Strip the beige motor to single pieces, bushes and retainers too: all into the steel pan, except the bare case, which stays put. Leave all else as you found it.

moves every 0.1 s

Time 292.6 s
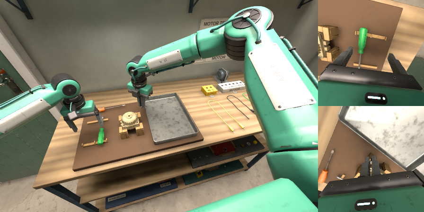C542 R479617379500600500588500453006e557524343 L418617341501600496404500474098e357577274

R533514536 L477477490503500501500
R527519530e515529508 L480480491502500501500
R517527519e507532509 L485486494502500501500
R509534509 L491491496
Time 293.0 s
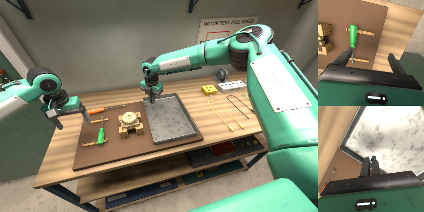C542 R490626392500600500588500453006e564534347 L409609337500600500404500473098e352573267

R502528502
R501518499500500500511 L500498499
R500507498
hold
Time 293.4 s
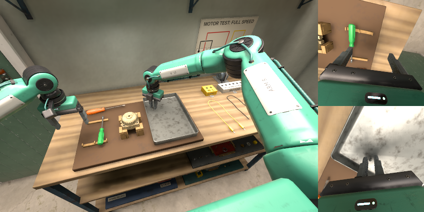C542 R491635392500600499588500453017e563540348 L408608337500600500404500474098e352572266

R500499499
R501497499
R501489499
R500479498
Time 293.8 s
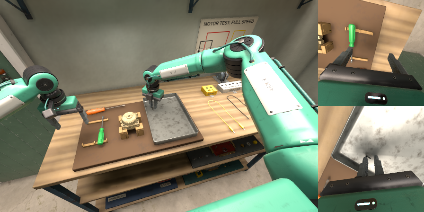C542 R491634392500600499588500453017e563539347 L408608337500600500404500474098e352572266

R496468493
R492462485
R485465474
R479473464
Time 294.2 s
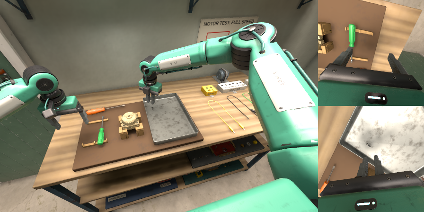C542 R487620386500600500588500453017e564530345 L408608337500600500404500474098e351572266

R475478459
R474480458e484481494
R473485458e481484494
R472491458e478489495
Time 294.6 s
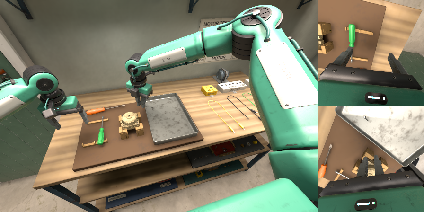C542 R476611369500600500588500453017e558521343 L408608337500600500404500474098e352572266

R471497457e475493496
R471501458
R474503462
R478502468 L501499499
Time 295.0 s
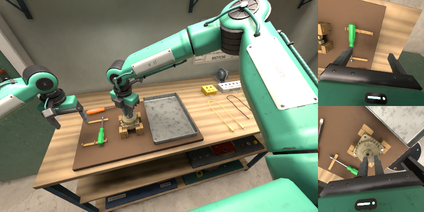C542 R463611352500600500588500453017e548518341 L408608337500600500404500474098e352572266

R485501477
R491500486
R497500494
hold
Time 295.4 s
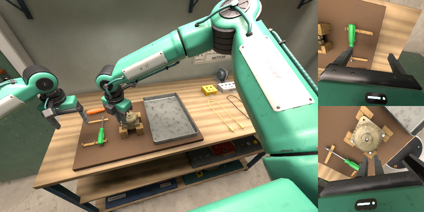C542 R458612345500600500588500453017e543517340 L408608337500600500404500474098e352572266

R501499499
hold
R501499499
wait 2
R501500500
hold
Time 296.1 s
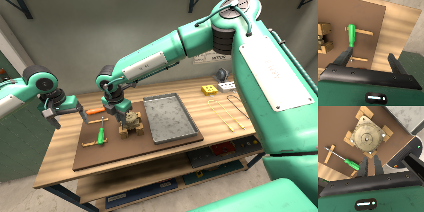C542 R458612345499600500588500453017e543517340 L408608337500600500404500474098e352572266

hold
hold
R501504500500499500500
R501510500
R501515500
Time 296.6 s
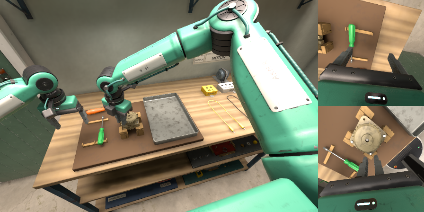C542 R458614346500600500589500454017e542519340 L408608337500600500404500474098e352572266

R501515500
R502512500
R502509499
R501505499
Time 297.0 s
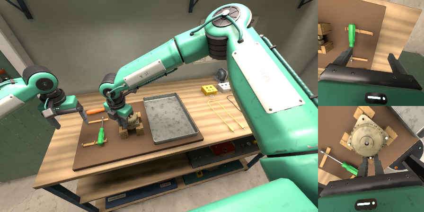C542 R458620346500600500589500454017e541522341 L408608337500600500404500474098e352572266

R501501499
hold
R501499499500500500489
hold
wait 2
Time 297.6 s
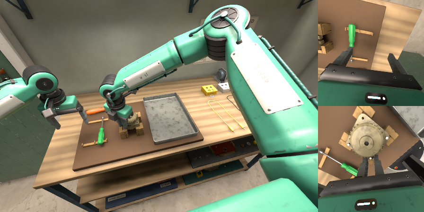C542 R458621346500600499589500454017e541522341 L408608337500600500404500474098e352572266

hold
hold
R502498500
R502497500
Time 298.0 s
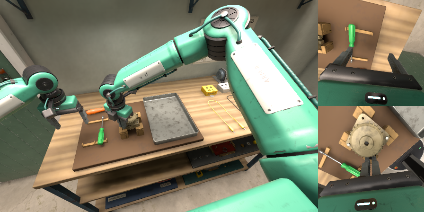C542 R458620346500600499589500454006e541522341 L408608337500600500404500474098e352572266

R501496499
R501495499
R501495499
hold
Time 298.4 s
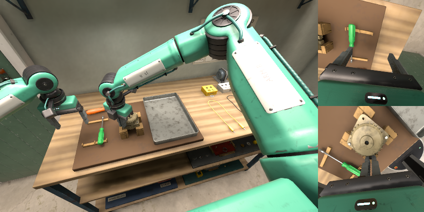C542 R458619346500600500589500454006e541521341 L408608337500600500404500474098e352572266

hold
hold
R501490499
R503482500
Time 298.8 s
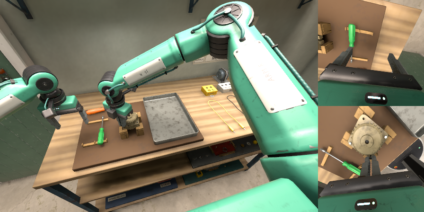C542 R458616346500600499589500454006e541520341 L408608337500600500404500474098e352572266

R510477505
R519479511
R530486520
R539495526500499500500
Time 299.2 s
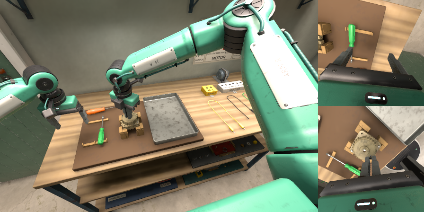C542 R467609352500600500589500454006e550517341 L408608337500600500404500474098e352572267

R542501528500496500500e534504503
R539504526500490500500
R535509524501480500500
R532514522501471500500
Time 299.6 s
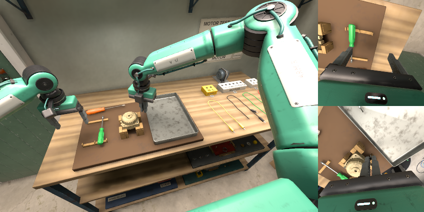C542 R483613363499600500597500475006e565520342 L408607337500600500404500474098e352572266

R530517521500467499500
R528518521500466499500
R525521518501469500500
R520525514501475500500
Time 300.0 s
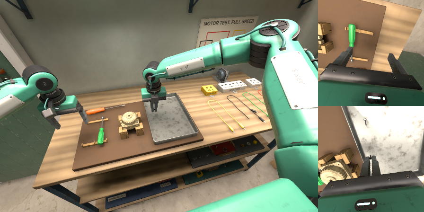C542 R494622372500600499598500521006e575529344 L408607337500600500404500474098e351572266

R512530507501485500500e502518505
R504533502500494500500e494518506
R501526500e493514505
R500515500500500500511
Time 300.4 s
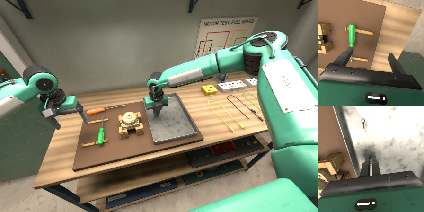C542 R496634373500600499595500530006e575536346 L408608337500600500404500474098e352572266

R500505499
hold
R501499499
R501498499
R501491499
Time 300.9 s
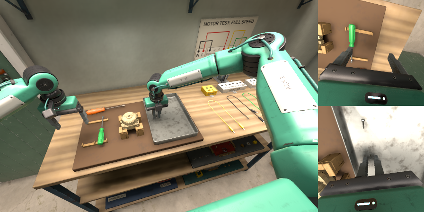C542 R496635373500600499595500530017e574537346 L408608337500600500404500474098e352572266

R500481499500499500500
R497470495500496500500
R492465489500491500500
R483469480501481500500
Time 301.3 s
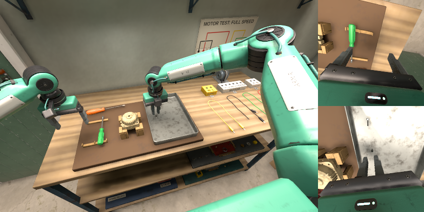C542 R495624371500600499593500536017e576532344 L408608337500600500404500474098e351572266

R474477471500472500500
R470482467500468500500
R470484467500468500500e477494501
R474486470500472500500e478493500
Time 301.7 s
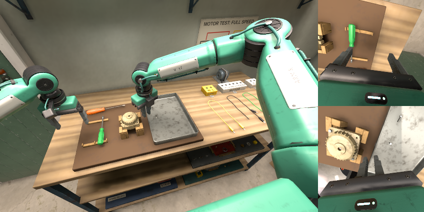C542 R483615359500600500569500573017e569528344 L408608337500600500404500474098e352572266

R479488475500477500500
R485491483500484500500
R492495489500490500500
R497497495
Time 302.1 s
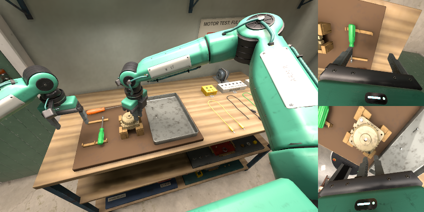C542 R475612351501600500548500588017e563526344 L408608337500600500404500474098e352572266

hold
R501499499
hold
R501500499
R501505500500499500500
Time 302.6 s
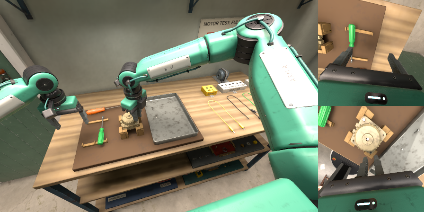C542 R475612351500600500547500588017e562526344 L408608337500600500404500474098e352572266

R502511500
R502515500499500501500
R501517499499500501500
R501515499
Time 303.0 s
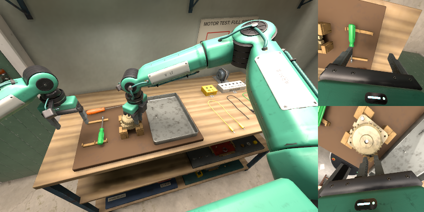C542 R475619351500600499546501589017e562530345 L408608337500600500404500474098e352572266

R501510499
R501505499
hold
hold
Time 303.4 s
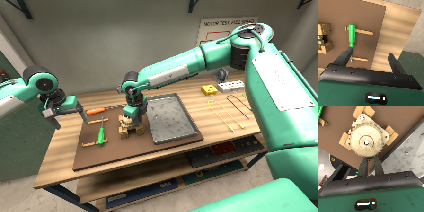C542 R475621351500600499546501589017e561531346 L408608337500600500404500474098e352572266

R501499499500500500489
hold
hold
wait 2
R501498500
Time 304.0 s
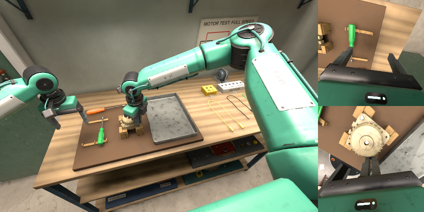C542 R475621351500600499546501589006e561531346 L408608337500600500404500474098e352572266

R501496500501500500507
R501495499
R501495499500500500500
hold
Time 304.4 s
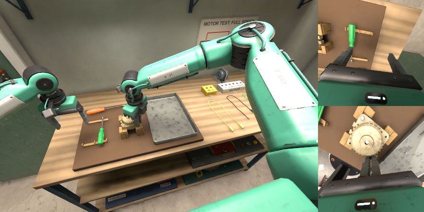C542 R475619351500600500546500589006e562530346 L408608337500600500404500474098e352572266

hold
R501499499
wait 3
R502491500
R505484504
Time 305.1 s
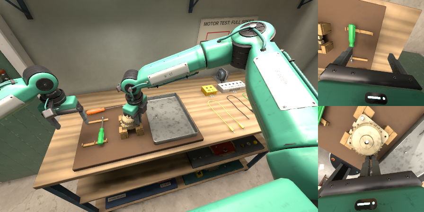C542 R475618351500600499546501589006e562530345 L408608337500600500404500474098e352572266

R514490519
R524501535
R531509544e521511501
R532511545e518512501
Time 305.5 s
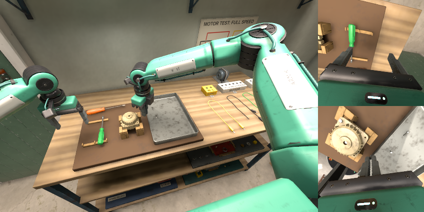C542 R484617364500600499546501589006e570531345 L408608337500600500404500474098e352572266

R529513542e516513501
R525517536
R517527524501500500500
R509535511
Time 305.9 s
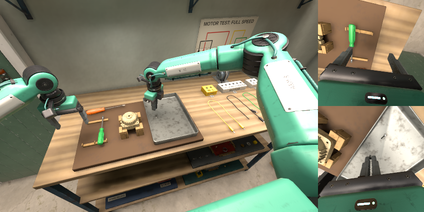C542 R494626379500600499546501589006e575538346 L408608337500600500404500474098e351572266

R502529503
R500518499501500500511
R500507498
hold
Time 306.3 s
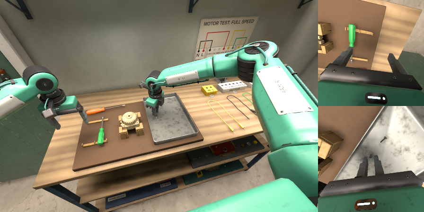C542 R495635380500600499546500589017e574543347 L408608337500600500404500474098e352572266

hold
R501498500
R501490499
R500479498
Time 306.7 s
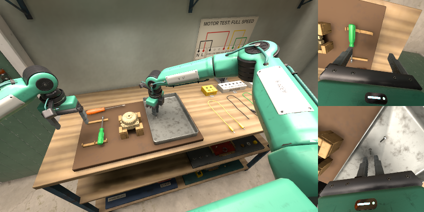C542 R495634380500600499546500589017e574542347 L408608337500600500404500474098e352572266

R494466496
R486460493
R474462488e481480498
R465469484
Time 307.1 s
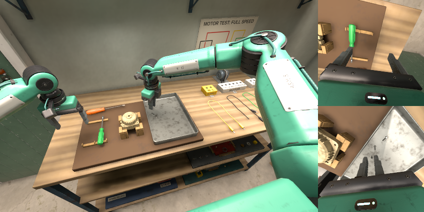C542 R488619377500600500546500589017e571534346 L408608337500600500404500474098e351572266

R459475482 L500499499
R457481480
R455489480
R455497480
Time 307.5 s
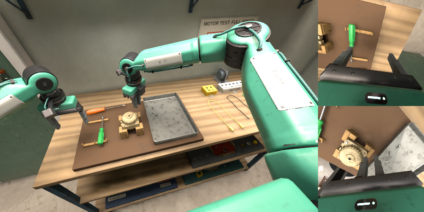C542 R470611370500600500546500589017e556530346 L408608337500600500404500474098e352572266

R458502482
R465502485
R476501489e475502497
R486500493
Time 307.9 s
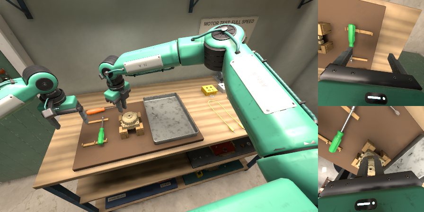C542 R455612363500600500546500589017e543531345 L408608337500600500404500474098e352572266

R495500496
hold
hold
hold
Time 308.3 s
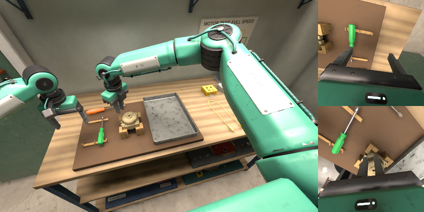C542 R453612363500600500546500589017e541531344 L408608337500600500404500474098e352572266

R501504499
R501510500
R501515500
R501516500
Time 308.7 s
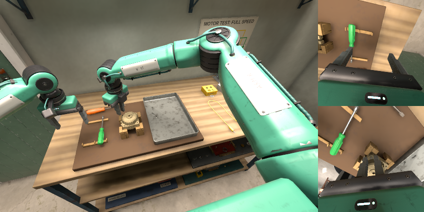C542 R453616363500600500546500589017e540534345 L408608337500600500404500474098e352572266

R501514499
R501510499
R501505499
R501501499500501500500
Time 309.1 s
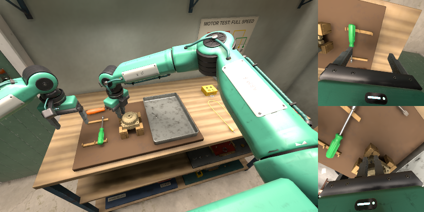C542 R453621363500600500546500589017e540536345 L408608337500600500404500474098e352572266

hold
R502498500500500500489
R502498500
hold
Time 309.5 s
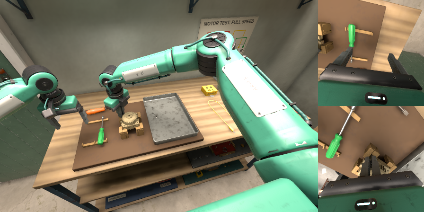C542 R453621363500600499547500588006e540536345 L408608337500600500404500474098e352572266

hold
R501498499
R501496499
R501494499
R501493499
R501494499
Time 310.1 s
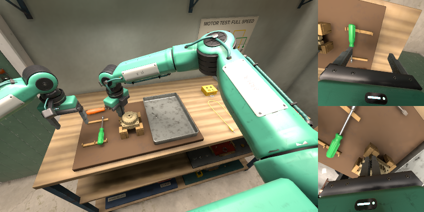C542 R453620363500600500547500588006e540536345 L408608337500600500404500474098e352572266

hold
hold
hold
R501490499
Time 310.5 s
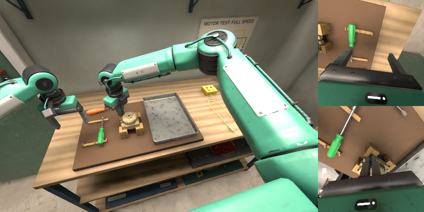C542 R453619363500600499547500588006e540535345 L408608337500600500404500474098e352572266

R503481500
R512477505
R523480512
R536488519
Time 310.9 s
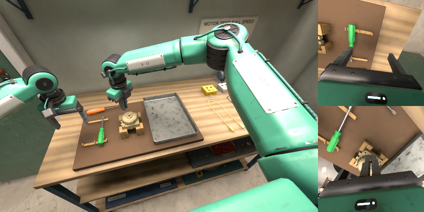C542 R459610367500600500547500588006e545531345 L408608337500600500404500474098e352572266

R544497523e535499503
R546503525e536502502
R545507525e533506502
R543515524e530511502
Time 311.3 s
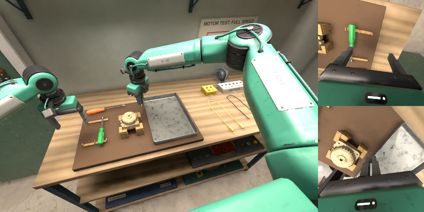C542 R478613377500600499547501588006e561532346 L408608337500600500404500474098e352572266

R541521524
R536526521
R529529517 L502499500
R518533510 L507499501
